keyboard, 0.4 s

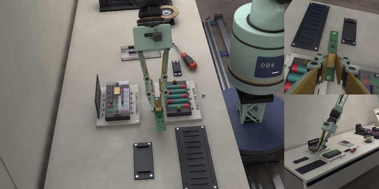R -2 842 886, 4 80 -59, -100 -2 -10, 19. Camera 933, -4 68 73, 100 6 0

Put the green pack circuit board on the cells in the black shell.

> d47 r2 w78 e3 x12
